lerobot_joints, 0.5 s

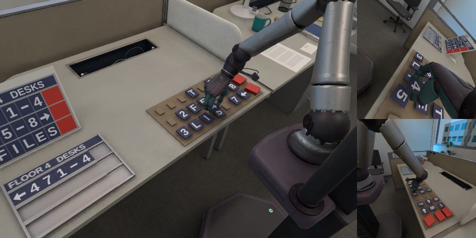R joints 28 43 29 108 23 45 -123, 434 73 62, 0 0 -100, -19 98 0, 39, tips 16 20 124, 23 74 125, 7 74 125, -10 40 59, -21 40 53. Torso joints 629. Base. Camera -141 657 794, 56 -41 -72, -49 -86 10
{"j1.pos": 28.0, "j2.pos": 43.5, "j3.pos": 28.9, "j4.pos": 107.9, "j5.pos": 22.6, "j6.pos": 45.5, "j7.pos": -123.0, "grip.pos": 41, "thumb_x.pos": 15.5, "thumb_y.pos": 20.2, "thumb_z.pos": 124.4, "index_x.pos": 23.4, "index_y.pos": 74.0, "index_z.pos": 125.3, "middle_x.pos": 6.6, "middle_y.pos": 74.5, "middle_z.pos": 125.3, "ring_x.pos": -9.5, "ring_y.pos": 39.8, "ring_z.pos": 59.1, "little_x.pos": -21.0, "little_y.pos": 40.4, "little_z.pos": 53.3, "t1.pos": 628.9, "forward.pos": 0.0, "left.pos": 0.0, "turn_left.pos": 0.0}

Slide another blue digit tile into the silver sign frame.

{"j1.pos": 11.9, "j2.pos": 44.5, "j3.pos": 33.4, "j4.pos": 108.7, "j5.pos": 26.8, "j6.pos": 33.5, "j7.pos": -111.1, "grip.pos": 26, "thumb_x.pos": 16.1, "thumb_y.pos": 32.7, "thumb_z.pos": 122.4, "index_x.pos": 23.4, "index_y.pos": 68.0, "index_z.pos": 124.3, "middle_x.pos": 6.6, "middle_y.pos": 68.5, "middle_z.pos": 123.3, "ring_x.pos": -10.5, "ring_y.pos": 41.5, "ring_z.pos": 56.5, "little_x.pos": -21.0, "little_y.pos": 41.4, "little_z.pos": 51.3, "t1.pos": 628.9, "forward.pos": -0.1, "left.pos": -0.1, "turn_left.pos": 0.0}
